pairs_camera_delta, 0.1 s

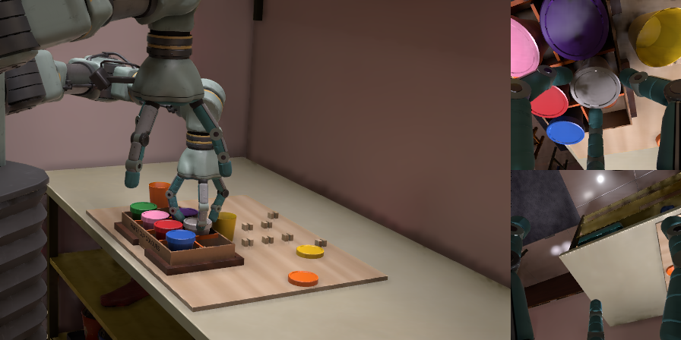R -123 -6 1155, -6 97 25, 42 -20 88, 142, tips 0 -82 147, 71 41 147, -71 41 147. L -115 99 1702, -6 97 25, 74 -13 66, 57, tips 0 37 145, 33 -18 145, -29 -17 145. Base. Camera 598, 6 -97 -25

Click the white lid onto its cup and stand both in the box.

R: position x=+0 y=+0 z=+0 rotation rx=+0.0 ry=+0.0 rz=+0.0 | L: position x=+13 y=-19 z=-13 rotation rx=+0.0 ry=+0.1 rz=+0.0 grip=+4 thumb thumb_x=+0 thumb_y=+1 thumb_z=+0 index index_x=+1 index_y=-1 index_z=+0 middle middle_x=-4 middle_y=-2 middle_z=+0 | base forward=+0 left=+0 turn_left=+0.0
